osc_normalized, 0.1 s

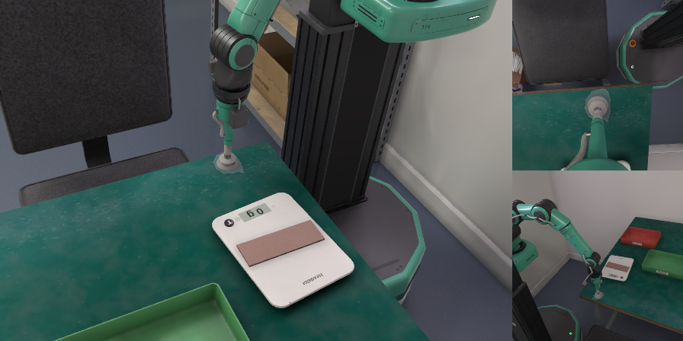R 137 -463 -5, 1 -1 -100, 0 100 -1, 0. Camera 915 -857 753, -65 39 -66, 46 89 7

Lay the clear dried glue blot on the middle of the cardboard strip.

[0.008, 0.001, 0.037, 0.000, 0.000, 0.000, 1.00]
